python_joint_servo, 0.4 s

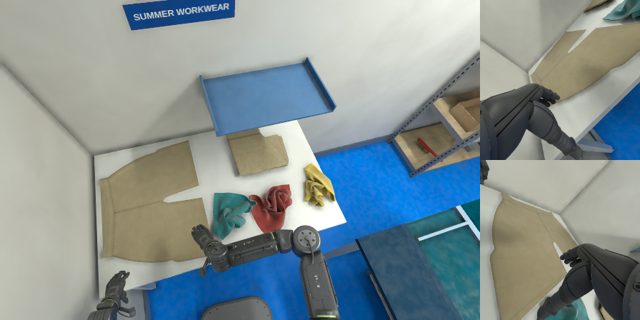R joints 84 13 -97 106 39 -69 71, 482 106 150, 14 1 -99, 83 54 12, 81, tips 13 -10 103, 18 89 104, 3 90 105, -11 90 102, -24 88 86. L joints -24 40 35 128 50 -78 3, 370 417 98, 0 0 -100, -100 0 0, 81, tips 13 10 103, 18 -89 104, 3 -90 105, -11 -90 102, -24 -88 86. Torso joints 725. Base. Camera 283 44 1214, 45 -14 -88, -19 -98 6
right.servo_j([1.465, 0.228, -1.687, 1.857, 0.681, -1.200, 1.240])
right.gripper.move(0.081)
right.move_thumb(0.013, -0.010, 0.103)
right.move_index(0.018, 0.089, 0.104)
right.move_middle(0.003, 0.090, 0.105)
right.move_ring(-0.011, 0.090, 0.102)
right.move_little(-0.024, 0.088, 0.086)
left.servo_j([-0.421, 0.690, 0.603, 2.230, 0.873, -1.364, 0.045])
left.gripper.move(0.081)
left.move_thumb(0.013, 0.010, 0.103)
left.move_index(0.018, -0.089, 0.104)
left.move_middle(0.003, -0.090, 0.105)
left.move_ring(-0.011, -0.090, 0.102)
left.move_little(-0.024, -0.088, 0.086)
torso.move(0.725)
base.move(0.000, 0.000, 0.000)

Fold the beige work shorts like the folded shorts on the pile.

right.servo_j([1.464, 0.208, -1.671, 1.855, 0.810, -1.286, 1.328])
left.servo_j([-0.420, 0.693, 0.606, 2.232, 0.876, -1.369, 0.048])
torso.move(0.723)
